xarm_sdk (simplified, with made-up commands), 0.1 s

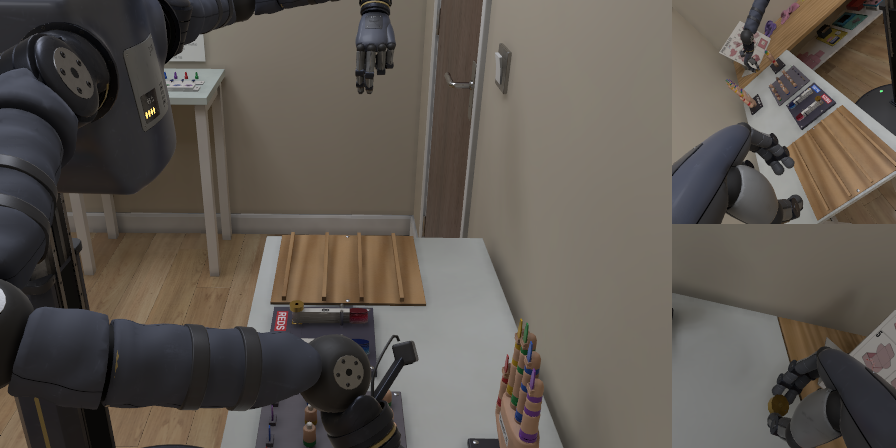R 511 -484 84, 0 -1 -100, 82 -57 1, 17, tips 15 31 124, 24 63 125, 6 62 125, -10 40 58, -21 40 52. L 428 401 335, 0 0 -100, 0 100 0, 30, tips 15 -24 124, 24 -69 125, 7 -69 125, -10 -40 66, -21 -39 60. Camera 449 -951 699, -5 89 -45, 100 6 0
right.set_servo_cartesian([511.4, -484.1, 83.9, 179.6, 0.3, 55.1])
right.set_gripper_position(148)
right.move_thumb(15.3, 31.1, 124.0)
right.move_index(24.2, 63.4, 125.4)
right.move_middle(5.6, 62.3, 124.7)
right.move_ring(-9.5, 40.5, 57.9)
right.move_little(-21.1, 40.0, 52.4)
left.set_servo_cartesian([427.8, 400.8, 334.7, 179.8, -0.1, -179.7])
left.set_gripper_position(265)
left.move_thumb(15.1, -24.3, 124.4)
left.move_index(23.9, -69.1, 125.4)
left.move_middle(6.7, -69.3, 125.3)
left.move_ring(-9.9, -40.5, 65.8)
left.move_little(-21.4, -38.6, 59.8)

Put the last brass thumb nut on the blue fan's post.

right.set_servo_cartesian([492.4, -439.4, 87.8, 180.3, 0.0, 70.5])
right.set_gripper_position(16)
right.move_thumb(16.3, 41.3, 121.1)
right.move_index(23.0, 56.5, 123.6)
right.move_middle(5.5, 58.0, 123.0)
right.move_ring(-10.1, 41.0, 56.7)
right.move_little(-20.9, 40.6, 51.9)
left.set_servo_cartesian([428.2, 400.7, 334.5, 179.8, -0.1, -179.7])
left.set_gripper_position(262)
left.move_thumb(15.3, -24.4, 124.4)
left.move_index(23.9, -69.0, 125.4)
left.move_middle(6.7, -69.4, 125.3)
left.move_ring(-10.0, -40.5, 65.5)
left.move_little(-21.1, -38.6, 59.9)
